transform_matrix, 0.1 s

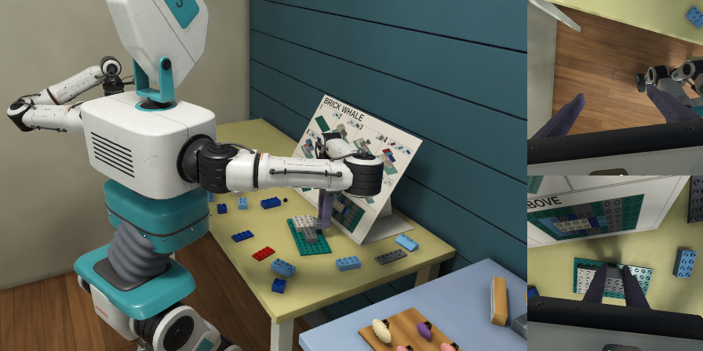R 446 -279 833, -1 -1 -100, -63 -77 1, 30. L 219 439 972, 0 0 -100, 0 -100 0, 128. Base. Camera -548 -873 1569, 68 58 -45, 65 -76 1
right matrix: 0.774 -0.633 -0.006 0.446 -0.633 -0.774 -0.006 -0.279 -0.001 0.009 -1.000 0.833; gripper: 0.030
left matrix: 1.000 0.001 0.000 0.219 0.001 -1.000 -0.001 0.439 0.000 0.001 -1.000 0.972; gripper: 0.128
base: 0.000 0.000 0.000

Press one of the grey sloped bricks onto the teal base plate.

right matrix: 0.774 -0.633 -0.006 0.446 -0.633 -0.774 -0.006 -0.279 -0.001 0.009 -1.000 0.820; gripper: 0.000
left matrix: 1.000 0.002 0.000 0.219 0.002 -1.000 -0.002 0.440 0.000 0.002 -1.000 0.972
